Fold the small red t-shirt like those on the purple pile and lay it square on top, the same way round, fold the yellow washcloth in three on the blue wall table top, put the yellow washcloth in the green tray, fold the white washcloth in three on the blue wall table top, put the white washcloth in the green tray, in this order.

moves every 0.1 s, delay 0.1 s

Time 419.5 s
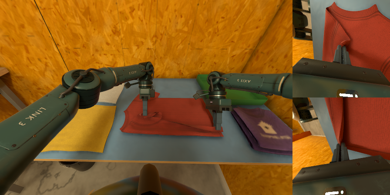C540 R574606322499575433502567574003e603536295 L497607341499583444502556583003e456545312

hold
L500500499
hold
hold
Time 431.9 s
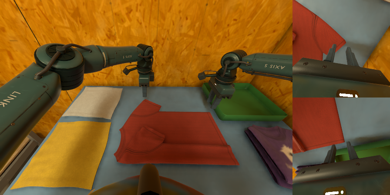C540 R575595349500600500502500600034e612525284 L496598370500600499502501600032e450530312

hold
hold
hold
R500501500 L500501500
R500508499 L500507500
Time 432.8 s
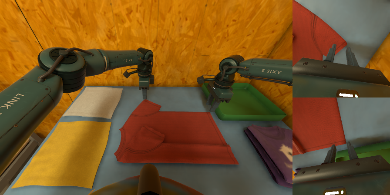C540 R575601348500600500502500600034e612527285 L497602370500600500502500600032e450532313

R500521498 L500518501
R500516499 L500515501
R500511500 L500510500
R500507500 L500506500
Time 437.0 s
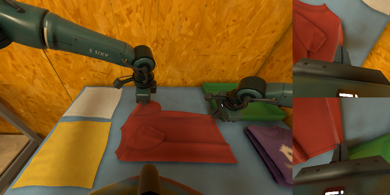C540 R575602337501593536502464593003e625530266 L496585339501596527502473596003e430504304

R500499493511500500500 L499505472507500500500e504484491
R500499493512500500500 L500507473507500500500
R500500493511500500500 L499510474506500500500
R499501494510500500500 L499512475506500500500
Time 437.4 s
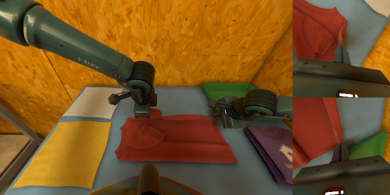C540 R575601334501586550502450586003e629534259 L496587328501593537502463593003e431497300

R500504495510500499500 L500516477505500500500
R500506494509500499500 L500519478505500500500
R500507495508500500500 L500522481504500500500
R500507496507500500500 L499523483
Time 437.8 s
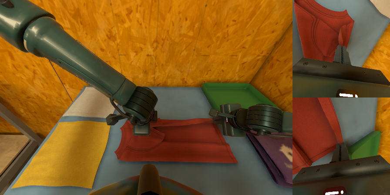C540 R575603331501579561501439579003e631537254 L496594318501590544502456590003e436496300

R500508497505500500500 L500522487501500500500e517510506
R500508498504500500500 L499520491
R500506499 L500515495
R500504500e501505499 L500511496
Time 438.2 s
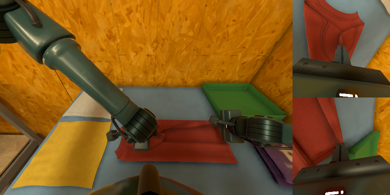C540 R575606330501575567501433575003e631539252 L496603313501589545502455589003e442500303

R500502500501500500500 L500506498
hold
R500500500
hold
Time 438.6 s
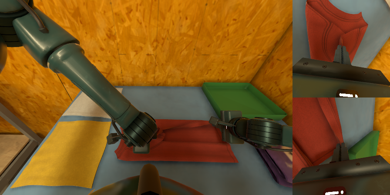C540 R575606330501574567501433574003e631540251 L496604312501589545502455589003e444502304

L500500500
R500500498 L500501498
R500501496499500500510 L500503497500500500517
R500501497493500500500 L500503497498500500500
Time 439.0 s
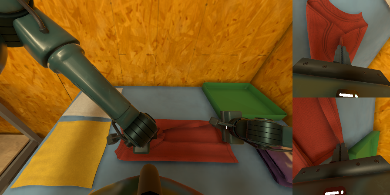C540 R575606329501574567501433574003e631540251 L496604312501589545502455589003e444502304

R501500499487500500517 L500502498494500501532
R500498500483500500500 L501501500489500501500e491499501
R500499499481500500512 L502500501485500500534
R499499500480500500500 L503500501482500500500
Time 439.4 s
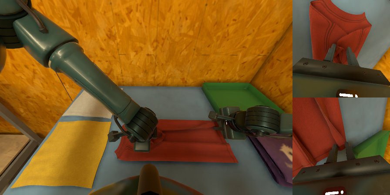C540 R575606329501586552502448585029e631538254 L496605311500594535502465594039e442503304

R500500500480500501511 L503501501481500500536
R500500500480500501500 L504500501481500500500
R500501499480500501509 L504501501481500500528
R499502500481500500500 L504502500482500500500
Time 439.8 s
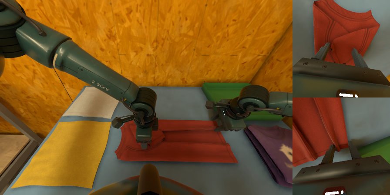C540 R575606329500597526502474597049e627534263 L497606312500600509502491600075e435507306

R500503500481500500500 L503503499483500500508
R500504498482500500500 L502503498487500500500
R500503497483500501494 L500503496492500500486
R500502494485500501500 L499502491496500500500e500499500
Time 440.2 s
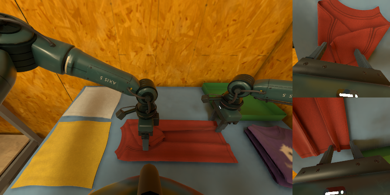C540 R575608328500600499502501600052e622532272 L498607311500599487502513599083e432516309

R500501490487500500487 L498501485498500500485e500496499
R500501486491500500500 L498501480498500500500
R499501485496500500493 L497501477498500500487
R500501484 L497501476
